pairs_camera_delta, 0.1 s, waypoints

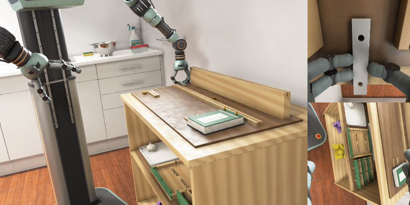R -317 -63 969, 55 47 69, 69 -72 -5, 126, tips 0 -75 146, 12 74 147, -12 74 147. L 169 -110 1683, 9 96 28, -96 17 -24, 16, tips 0 19 129, 12 -15 130, -12 -14 130. Base. Camera 390, -10 -96 -28

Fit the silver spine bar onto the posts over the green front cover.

R: position x=+0 y=+0 z=+0 rotation rx=-0.3 ry=+0.1 rz=+0.3 | L: position x=+0 y=+0 z=+0 rotation rx=+0.2 ry=+0.3 rz=+0.0 grip=-16 thumb thumb_x=+0 thumb_y=-4 thumb_z=-1 index index_x=+0 index_y=+2 index_z=+0 middle middle_x=+0 middle_y=+2 middle_z=-1 | base forward=+0 left=+0 turn_left=+0.0
